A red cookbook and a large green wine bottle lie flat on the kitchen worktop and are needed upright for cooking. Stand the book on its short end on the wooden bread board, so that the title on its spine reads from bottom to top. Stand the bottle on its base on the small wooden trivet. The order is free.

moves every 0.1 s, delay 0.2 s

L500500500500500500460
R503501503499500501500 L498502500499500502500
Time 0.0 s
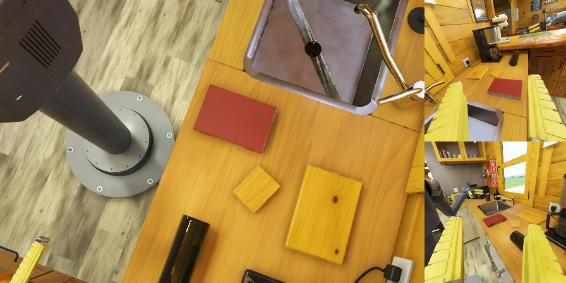C580 R439683227574507567564522427110e310669189 L526692366503518402400508498110e468743448

R507504507498499502500 L496505499499499505500
R512507512497498504500 L493510499498498508500
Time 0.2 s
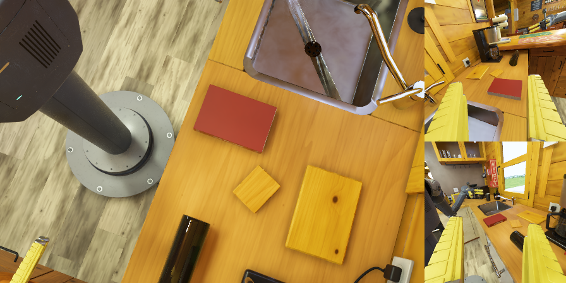C580 R439683227574507567564522427110e310669189 L526692366503518402400507498110e468743448

R518509517496498506500 L489514499496498511500
R521509521495498507500 L487516498495497514500
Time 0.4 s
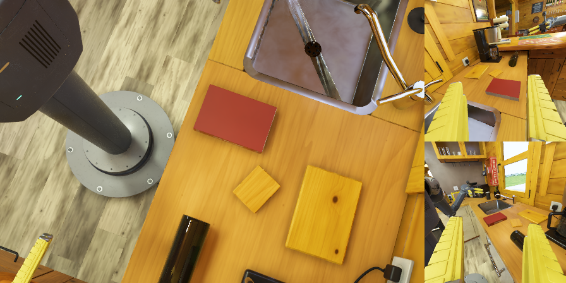C580 R441684229573510568565522427110e311673189 L525694365503517402400503497109e467744447

R524511524494498508500 L486518498495497516500
R526513525493498509500 L485520498495497517500
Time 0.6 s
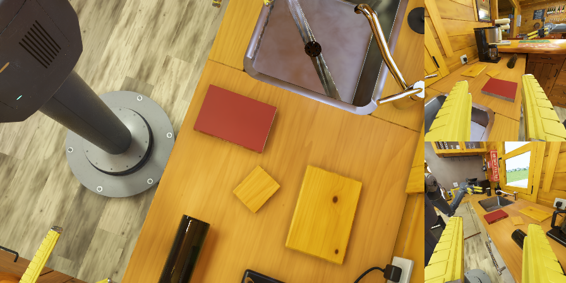C580 R446686233571515569565523428110e316680187 L522697365504514401400493495089e462746446

R528513527492498509500 L484521498495497518500
R532516531491497510500 L481524498494496520500
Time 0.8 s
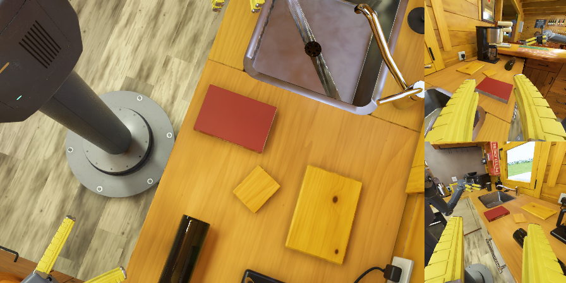C580 R451689238569523569565524428110e323685185 L519701365504511401402480493071e456750443

R537518536490496512500 L478528497493495523500
R540519539489496514500 L477531497492495526500e447512475
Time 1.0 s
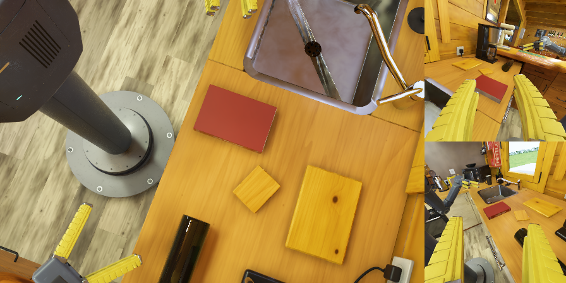C580 R458692244565531569565524428110e334688182 L515706364506508401406466492071e448753441

R541520540489497514500 L476532497492495527500e446509473
R541521540489497513500 L476532497493494526500
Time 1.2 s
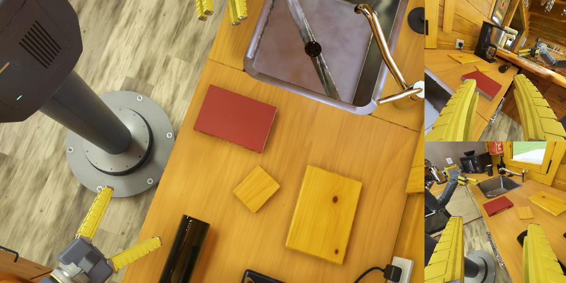C580 R467696252559542569565526428110e350691178 L510712364509504400414449490071e437756437

R540521540489498512500 L475532496493493526500
R539523540489499509500 L475533496493493526500
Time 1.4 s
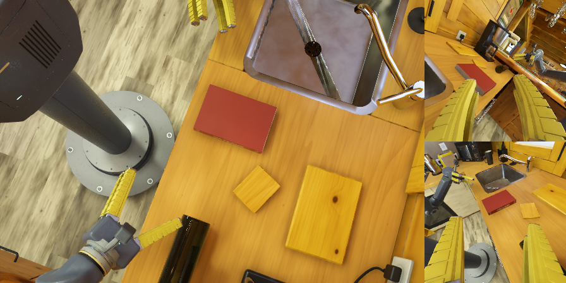C580 R476701261552553567564527428110e369692177 L505719363512501401427432491071e424758431

R537525541489500506500 L475533496493492526500
R536527541489502503500 L476533496493492526500e448491468
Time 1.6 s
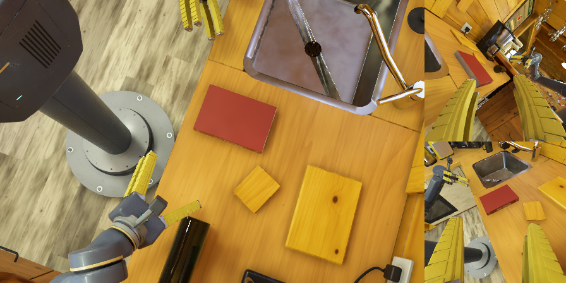C580 R485705269546562563563527427110e388691179 L500727362518498402443419491071e412758425

R535529541490504500500 L476533496493493526500e453488468
R534530541491504499500 L478530496493494524500
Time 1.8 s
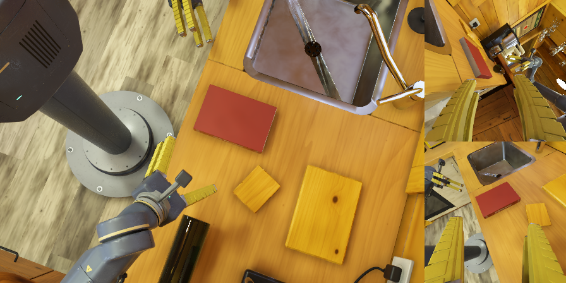C580 R493711278543569558562524425110e405691183 L494734362524498403461408492071e399756419

R534530541490504499500 L481525496494494520500
R534530541490505498500 L486519498497496514500
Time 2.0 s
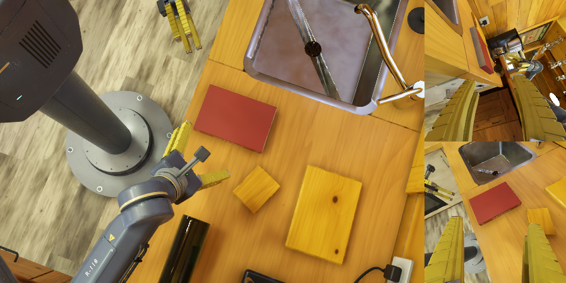C580 R501718287545573552560519422110e418691189 L489741361530498405480402496071e388754412

R533530541491505498500 L491512499498498509500e486491499
R529528537492504499500 L496506499499499505500e493494504
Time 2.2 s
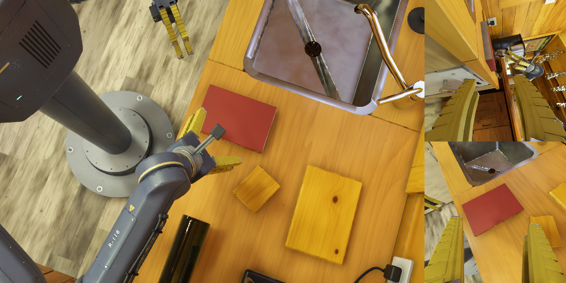C580 R511726298547577543557511418110e436693202 L485747360535499406495400499071e378750406

R525524532493503499500
R518517523495502499500
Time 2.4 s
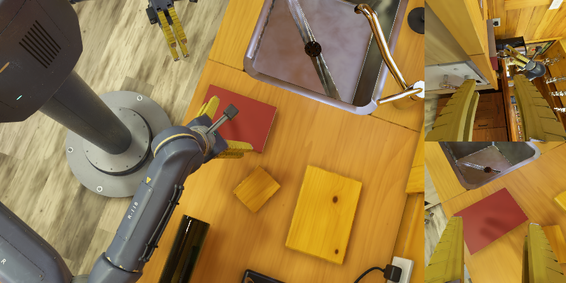C580 R517731304548579538555507417110e441693206 L484748360536499407499400501071e377749406

R512511514497502499500
R505506506
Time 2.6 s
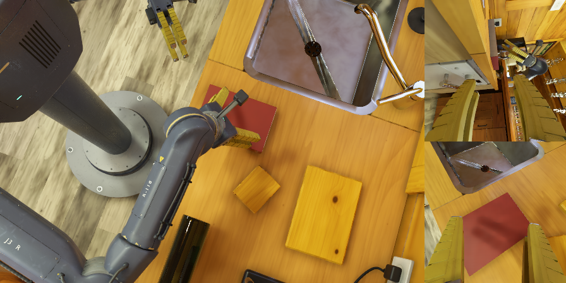C580 R522735310549581533554502416110e448694215 L484748360536500407500400500071e376748407

R501503502499500500500
R500501500
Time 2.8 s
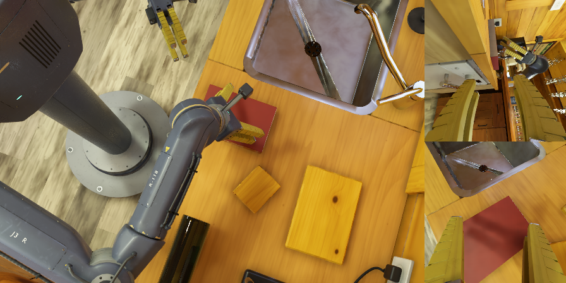C580 R524737313550581531552500415110e452695220 L484748360536500407500400500071e377748407

hold
hold
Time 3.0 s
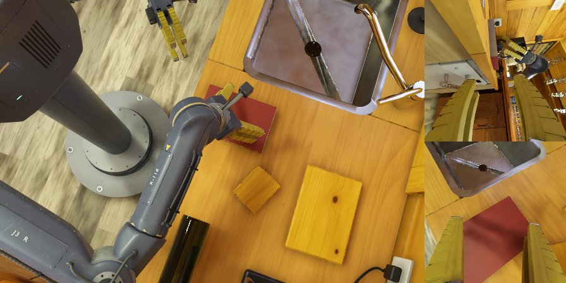C580 R524737313550581530553500415110e452695220 L484748360536500407500400500071e377748407

R499506500501500500500
R499514500501501500500
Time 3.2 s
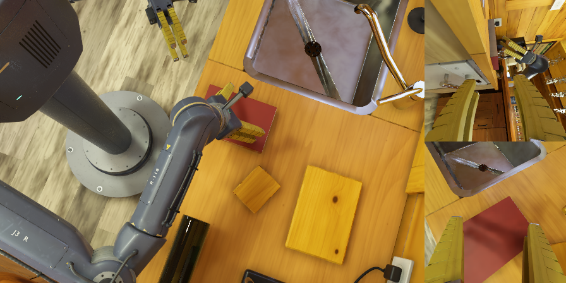C580 R524737313550581530553500415110e452694220 L484748360536500407500400500071e377748407

R499517500
R500515500
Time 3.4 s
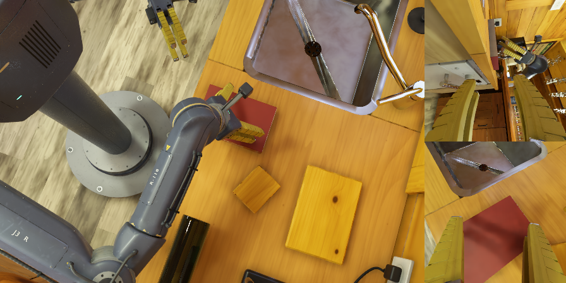C580 R524739313549581531552500415110e452695220 L484748360536500407500400500071e377748407

R499512500
R499513500
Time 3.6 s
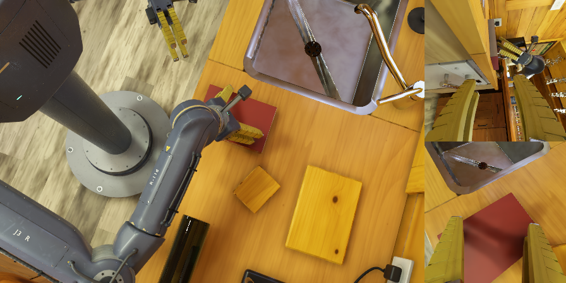C580 R524742313550581530552500414110e451698220 L484748360536500407500400500071e377748407

R498511500500498501500
R496510502500495501500
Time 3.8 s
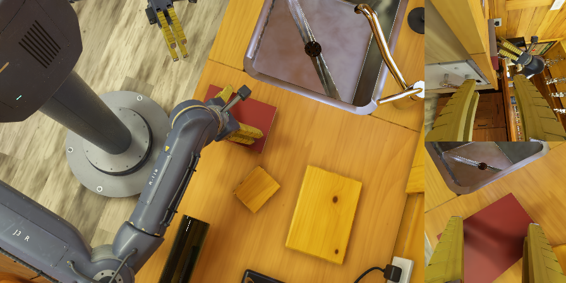C580 R524742313551581531552500414110e451699220 L484748360536500407500400500071e377748407

R492510504500490501500
R488510507500484500500
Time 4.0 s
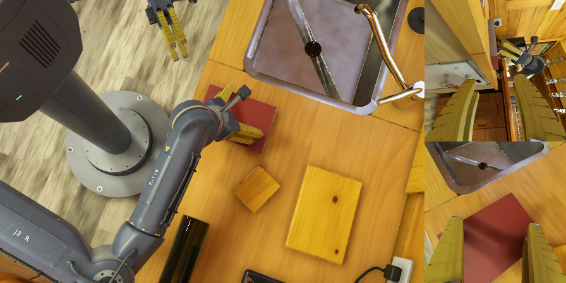C580 R524742313550581531553500415110e451698220 L484748360536500407500400500071e377748407

R485510510500481500500
R484510510500480501500
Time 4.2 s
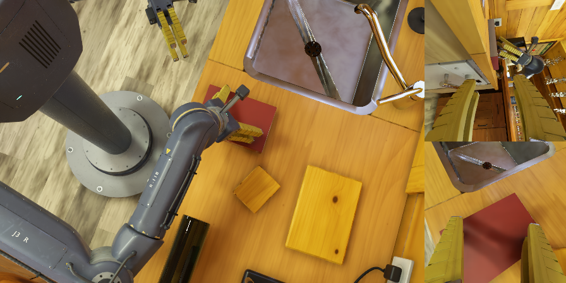C580 R522742314547581535559500419110e450698220 L484748360536500407500400500071e377748407

R484510509499479501500
R484510509500479500500
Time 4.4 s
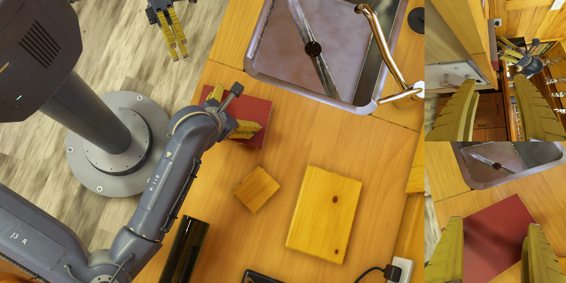C580 R520742316543581541569500428110e450698218 L484748360536500407500400500071e377748407

R484510509500479500500
R483510509500478500500 L500500500
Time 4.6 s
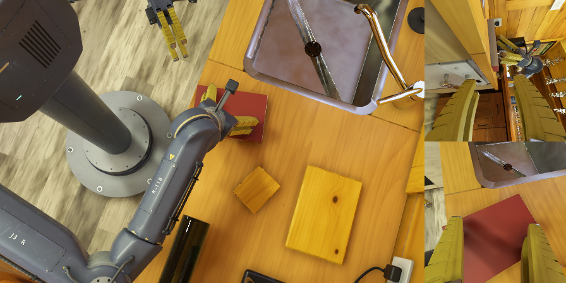C580 R517742318536581546579500438110e450696218 L484748360536500407500400500071e377748407

R484510509500478500500
R484510508500479500500
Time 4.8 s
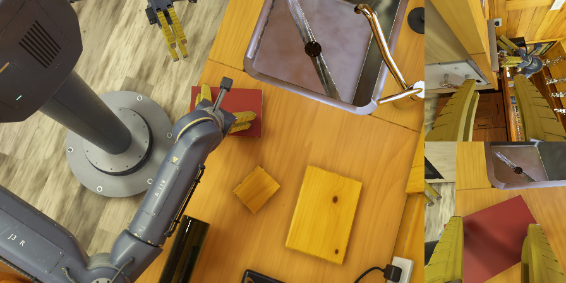C580 R514742320530581551586500450110e450695217 L484748360536500407500400500071e377748407

R485510507500479500500
R485510507500479500500
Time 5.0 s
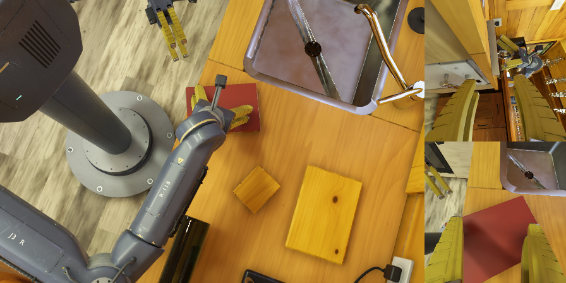C580 R511742322520581556594500466110e451693217 L484748360536500407500400500071e377748407

R486511506500479500500
R486511506500478500500
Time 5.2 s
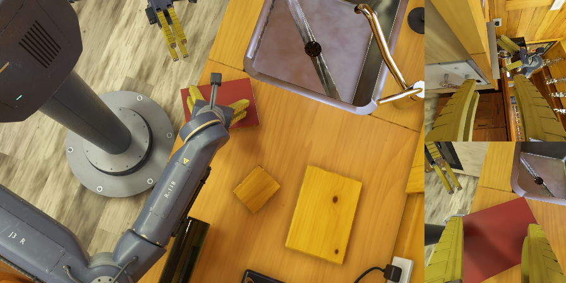C580 R509742323514581557597500476110e452692218 L484748360536500407500400500071e377748407

R486510506500478500500
R485510506500478500500
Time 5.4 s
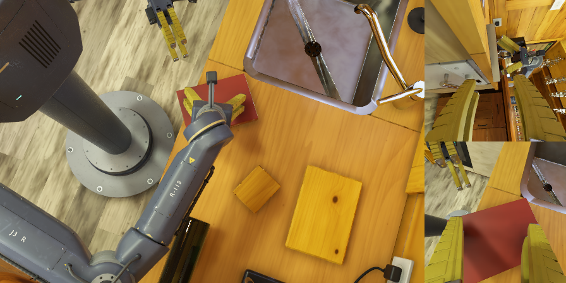C580 R506742324506581559599500490110e453690219 L483748360536500407500400500071e377748407

R485510506500478500500
R486510506500479500500
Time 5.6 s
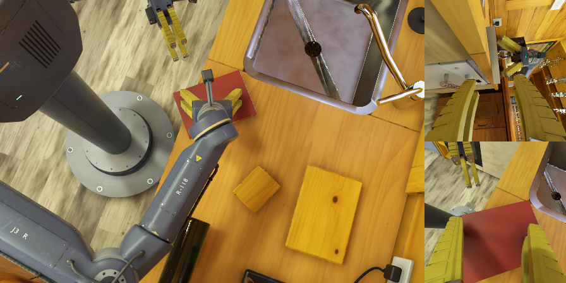C580 R504742325498581559600500504110e455689220 L484748360536500407500400500071e377748407

R487509506501479500500
R487509505501478500500
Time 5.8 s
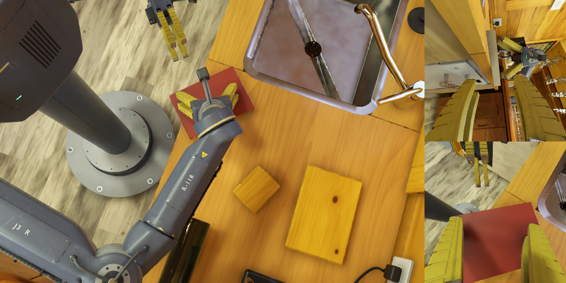C580 R501742327489581557598500518110e457687222 L484748360536500407500400500071e377748407

R488509504500478500500
R490510503500479500500
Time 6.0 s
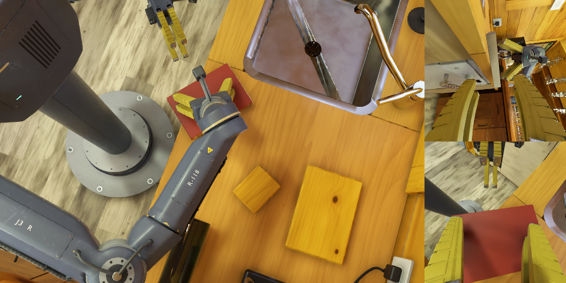C580 R499742328481581556595500532110e459686225 L484748360536500407500400500071e377748407

R491509502501479500500
R490509502501478500500
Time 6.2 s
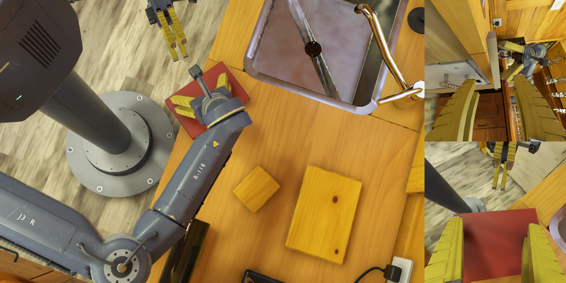C580 R497742329472581551588500548110e462683230 L483748360536500407500400500071e377748407

R490509502501478500500
R491509501500478500500
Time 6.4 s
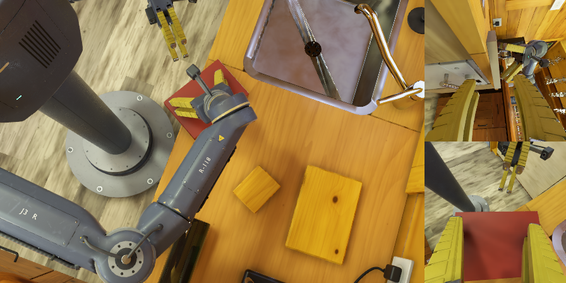C580 R495742329467581548582500557110e463682231 L484748360536500407500400500071e377748407

R492508501500478500500
R492508502501480501500
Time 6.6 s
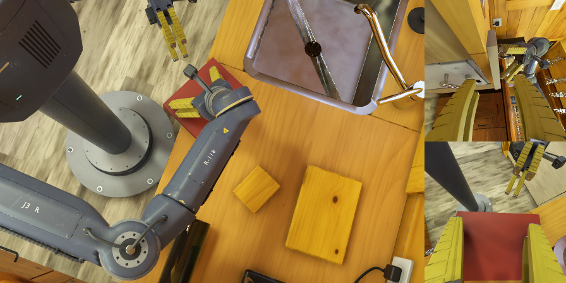C580 R494742329461581543573500568110e466680235 L483748360536500407500400500071e377748407

R493509502501484501500
R495509501501488500500
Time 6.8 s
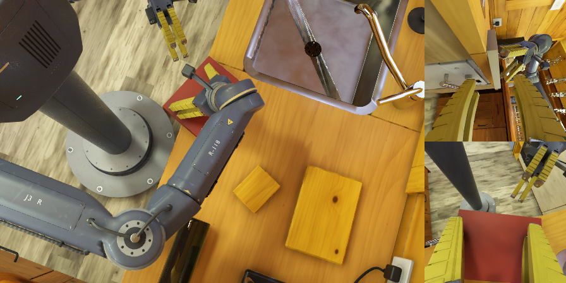C580 R492742330455581537563500578110e468677239 L484748360536500407500400500071e377748407

R497509500500492500500
R498509500
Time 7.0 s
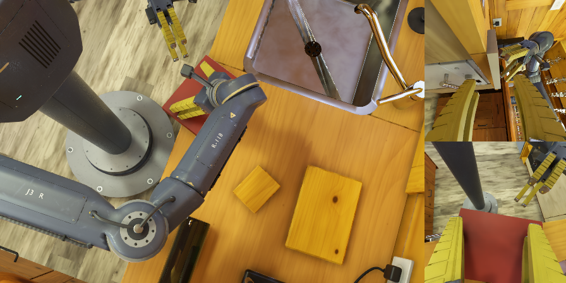C580 R491742330452581533556500583110e470676242 L484748360536500407500400500071e377748407

hold
hold
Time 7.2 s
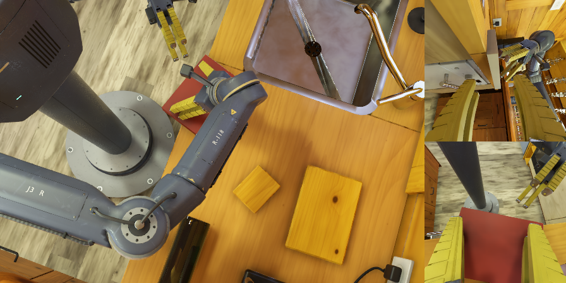C580 R491742330451581531554500584110e470675244 L484748360536500407500400500071e377748407

hold
R498508501
hold
R497507500501494501500
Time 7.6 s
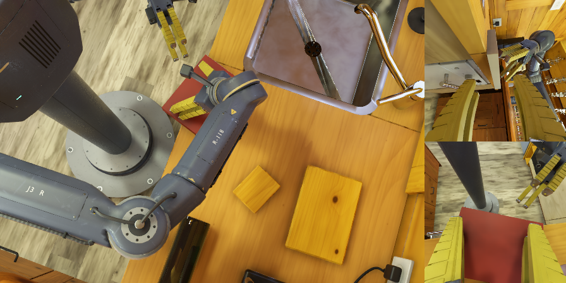C580 R491742330451581531554500584110e470675244 L484748360536500407500400500071e377748407

R496508499501489501500
R496508497500485500500
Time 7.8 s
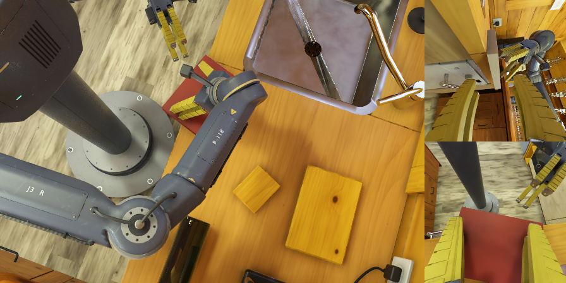C580 R491742330451581531553500585110e470675244 L483748360536500407500400500071e377748407

R496508496500482500500
R495508496501481500500
